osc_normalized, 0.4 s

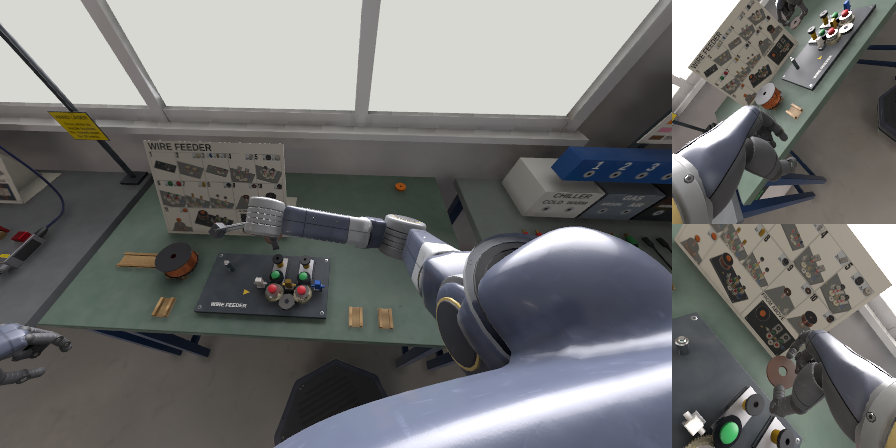R 517 -35 104, -1 -1 -100, 99 -16 -1, 29, tips 16 16 108, 16 77 109, 6 45 63, -10 43 56, -22 42 51. L 400 439 131, 1 -1 -100, -62 78 -1, 17, tips 15 -24 125, 16 -69 126, 7 -43 74, -10 -41 66, -22 -39 59. Base. Head -26 52. Camera 101 -31 635, 56 -27 -78, -44 -90 0

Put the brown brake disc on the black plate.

[0.012, 0.587, -0.011, 0.005, 0.000, 0.184, 0.71, 0.000, 0.000, 0.000, 0.000, 0.000, 0.000, 0.000, 0.000, 0.000, 0.000, 0.000, 0.000, 0.000, 0.000, 0.000, 0.000, 0.000, 0.000, 0.000, 0.000, 0.000, 0.66, 0.000, 0.000, 0.000, 0.000, 0.000, 0.000, 0.000, 0.000, 0.000, 0.000, 0.000, 0.000, 0.000, 0.000, 0.000, 0.000, 0.000, 0.000, 0.000, 0.000]
